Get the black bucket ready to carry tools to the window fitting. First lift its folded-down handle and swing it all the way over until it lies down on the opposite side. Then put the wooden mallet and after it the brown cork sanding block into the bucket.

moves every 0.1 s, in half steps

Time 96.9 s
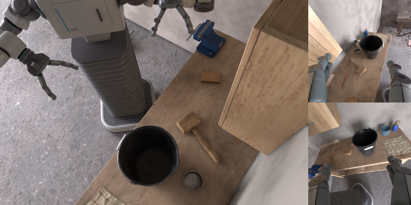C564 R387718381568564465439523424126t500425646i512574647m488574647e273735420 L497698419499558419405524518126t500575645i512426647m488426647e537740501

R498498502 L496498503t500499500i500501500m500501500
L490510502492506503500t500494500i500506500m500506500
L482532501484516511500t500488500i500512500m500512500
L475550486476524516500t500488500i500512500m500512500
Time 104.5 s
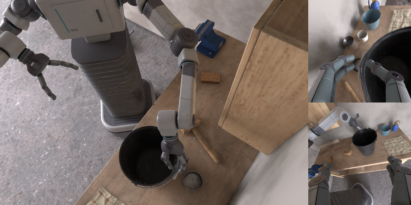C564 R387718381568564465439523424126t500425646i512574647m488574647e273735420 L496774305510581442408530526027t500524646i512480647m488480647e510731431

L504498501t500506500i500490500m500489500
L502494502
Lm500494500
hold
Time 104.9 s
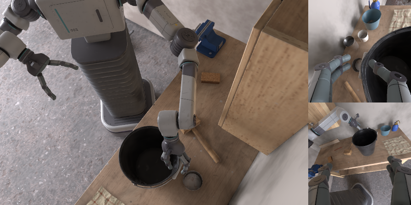C564 R387718381568564465439523424126t500425646i512574647m488574647e273735420 L497774304510581442408531526044t500531646i512470647m488470647e509731431

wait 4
L499496504
hold
L499496504
hold
hold
L498486502
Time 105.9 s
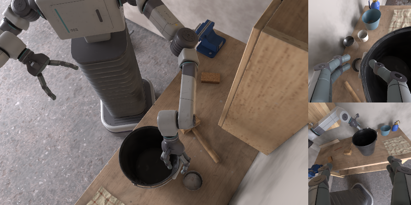C564 R387718381568564465439523424126t500425646i512574647m488574647e273735420 L497773305510581442408531526044t500531646i512470647m488470647e510731431

L499474504
L493464507
L486458512
L481452517
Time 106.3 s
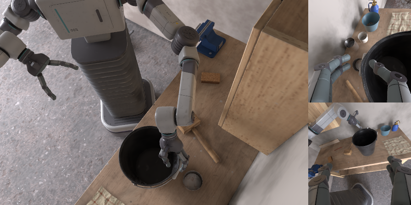C564 R387718381568564465439523424126t500425646i512574647m488574647e273735420 L495766306510581442408531526044t500531646i512470647m488470647e511728431

L480450526500498500500t500502500i500498500m500497500
L490462548498492502500t500508500i500492500m500492500
L503476568499486504500t500513500i500487500m500487500
L510484584499482504500t500517500i500483500m500483500
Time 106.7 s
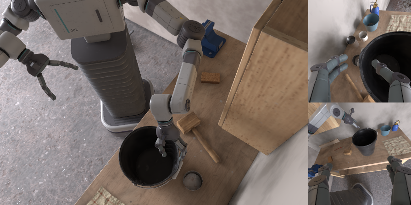C564 R387718381568564465439523424126t500425646i512574647m488574647e273735420 L494759317513580442406529519062t500540646i512461647m488461647e517727437

L510488587499482506500t500518500i500482500m500482500
L511494589497480507500t500518500i500481500m500481500
L508500588497480507500t500518500i500481500m500481500
L506508586497478507500t500518500i500485500m500483500
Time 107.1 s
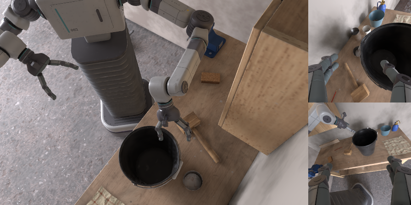C564 R387718381568564465439523424126t500425646i512574647m488574647e273735420 L496759335518579442403525504108t500563646i512438647m488438647e527726450

L506514586497476509500i500488500m500485499
L507524582497476509500i500490499
L507532578497478509500t500506499
L506542574497478509500t500503499
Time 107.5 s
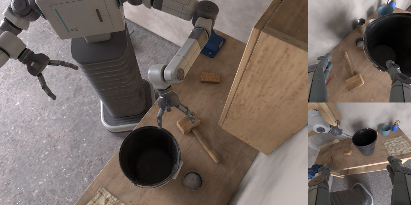C564 R387718381568564465439523424126t500425646i512574647m488574647e273735420 L498765353523579443403519487126t500574646i512426646m488426646e534726463

L505548568497476507500
L506558564497476507500
L505562556495478507500
L507566552495480507500
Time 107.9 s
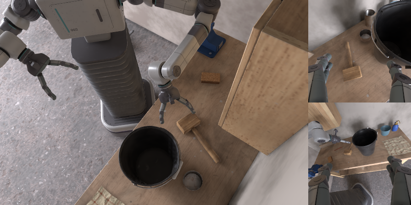C564 R387718381568564465439523424126t500425646i512574647m488574647e273735420 L499778365528579445406513470126t500575645i512426646m488426646e538727473

L507570552495482507500
L510570547495482507500
L511570543495482507500
L511572543495484507500
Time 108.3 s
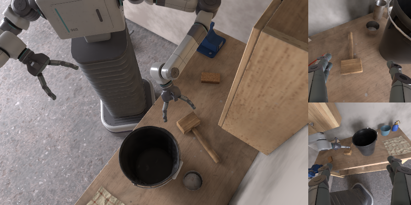C564 R387718381568564465439523424126t500425646i512574647m488574647e273735420 L502794375532578446410507457126t500575645i512426646m488426646e539728479

L511572541495484505500
L512572538495486505500
L512570537495488505500
L514560534497488505500
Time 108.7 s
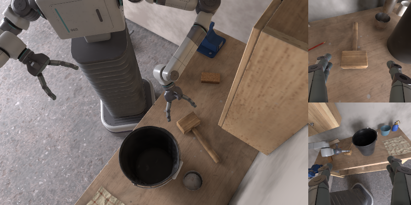C564 R387718381568564465439523424126t500425646i512574647m488574647e273735420 L505810383534577446415502448126t500575645i512426646m488426646e539730483

L513548528496490503500
L510536521496492501500
L505524515498496500500
L501510508
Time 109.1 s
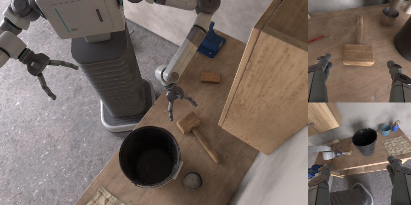C564 R387718381568564465439523424126t500425646i512574647m488574647e273735420 L507817387536577447417500444126t500575645i512426646m488426646e539732484

L501500504
hold
hold
L505526491500498500500
L511554482
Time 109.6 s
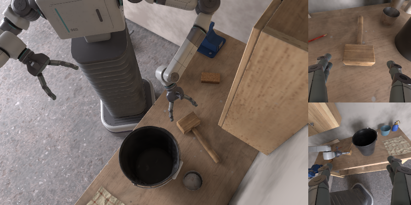C564 R387718381568564465439523424126t500425646i512574647m488574647e273735420 L507819386536577447417500444126t500575645i512426646m488426646e539733484

L514564477
L513556480
L512548484
L509538490
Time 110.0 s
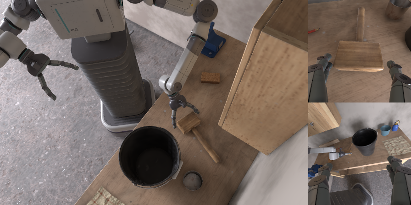C564 R387718381568564465439523424126t500425646i512574647m488574647e273735420 L511833381536577447418500443126t500575645i512426646m488426646e536740479

L503520495
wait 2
Lt500496500i500503500m500504500
Lt500494500i500506500m500506500
hold
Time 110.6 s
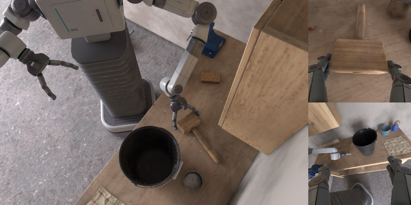C564 R387718381568564465439523424126t500425646i512574647m488574647e273735420 L511836380536577447418500443122t500570645i512430647m488431647e535741478

Lt500496500i500505500m500505500
Lt500497500i500505500m500505500
Lt500497500i500505500m500505500
Lt500497500i500505500m500505500
Lt500497500i500505500m500501500
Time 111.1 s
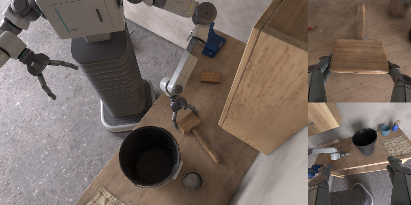C564 R387718381568564465439523424126t500425646i512574647m488574647e273735420 L511836380536577447418500443110t500565645i512438647m488437646e535741478

Lt500497500i500501500
Lt500499501i500502501m500503501
Lt500494502i500506501m500508501
Lt500489503i500511502m500512502
Lt500488503i500511502
Lt500487501i500512501m500512501
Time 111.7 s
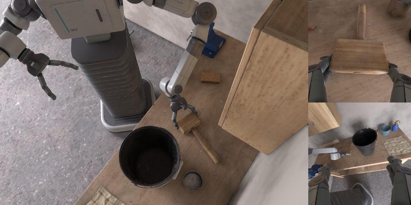C564 R387718381568564465439523424126t500425646i512574647m488574647e273735420 L511836380536577447417500444106t500562646i512439647m488438647e535741478

Lt500488501
hold
hold
Lt500491501i500509501m500509501
Lt500497501i500503501m500503501
L500494502t500501500i500499500m500499500
Lt500501500i500499500m500499500
Lt500501500i500498500m500498500
Lt500501500
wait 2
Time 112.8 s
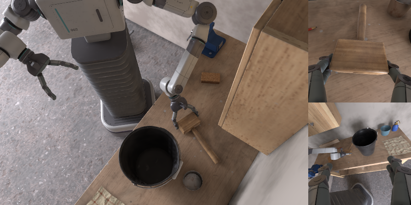C564 R387718381568564465439523424126t500425646i512574647m488574647e273735420 L511835380536577447418500443113t500565645i512436647m488436646e535741479

L498496502t500500501
L496492503
L497488505t500496500i500503500m500503500
Lt500495500i500505500m500506500
L498494502i500505500
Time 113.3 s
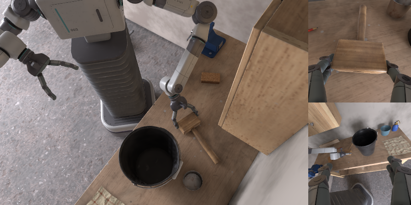C564 R387718381568564465439523424126t500425646i512574647m488574647e273735420 L511834381536577447418500443109t500563646i512438646m488437646e536741479

Lt500499501i500502501m500502501
Lt500494502i500505502m500505502
Lt500488502i500509502m500510502
Lt500486502i500511502m500511502
L498496502i500511501m500512501
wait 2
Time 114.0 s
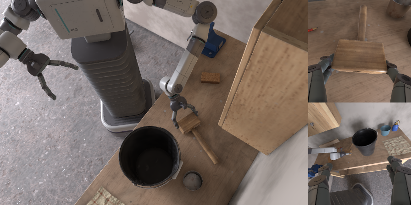C564 R387718381568564465439523424126t500425646i512574647m488574647e273735420 L511834380536577447418500443106t500562646i512439647m488438647e536741479

L500464500
L502432498
L505408491
L505402491
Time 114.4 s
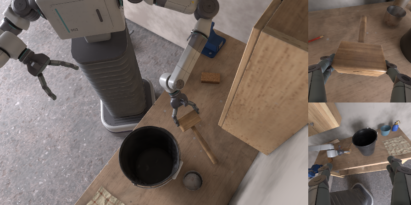C564 R387718381568564465439523424126t500425646i512574647m488574647e273735420 L512821379536577447418500443106t500562646i512439647m488438646e538736481

L510398486
L511400482
L511400480499504494500
L507398481498510490500
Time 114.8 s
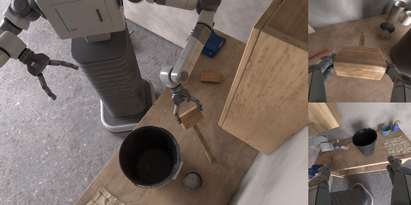C564 R387718381568564465439523424126t500425646i512574647m488574647e273735420 L515800375537576447416502445106t500562646i512439647m488438646e540729484

L501396484499516484500
L494392487498522478500
L487390492498522474500
L483390493496522474500
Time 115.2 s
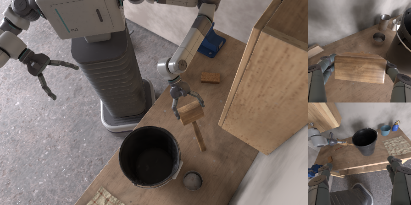C564 R387718381568564465439523424126t500425646i512574647m488574647e273735420 L514778372539570440410515458106t500563646i512439647m488439646e541723485

L481390493494520477500
L479392495492516479500
L475392494491514481500
L471394495491514483500
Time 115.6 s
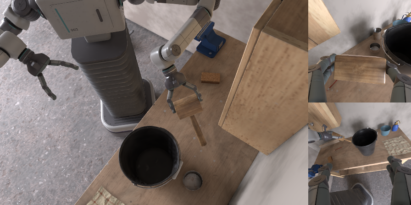C564 R387718381568564465439523424126t500425646i512574647m488574647e273735420 L509756370541561432409527469106t500563646i512439647m488439646e541720486

L467396497489514486500e501484492
L465394498486514486500
L461396498486512488500
L457400499485512492500
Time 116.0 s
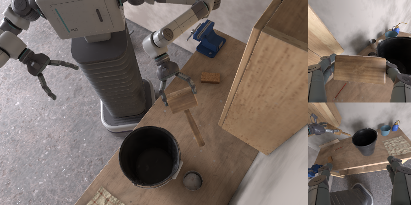C564 R387718381568564465439523424126t500425646i512574647m488574647e273735420 L502734369539551423409532475106t500563646i512439647m488439646e541717484

L453402498483512495500
L448402494479514497500
L442410493476514504500
L436418492475516508500
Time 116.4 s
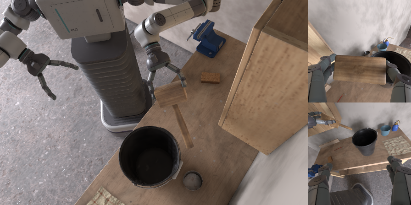C564 R387718381568564465439523424126t500425646i512574647m488574647e273735420 L491715366530539413406528480106t500563646i512439647m488439646e540716479

L432434491474516512500
L431454489472516517500
L437478488475516520500
L443494487478516524500
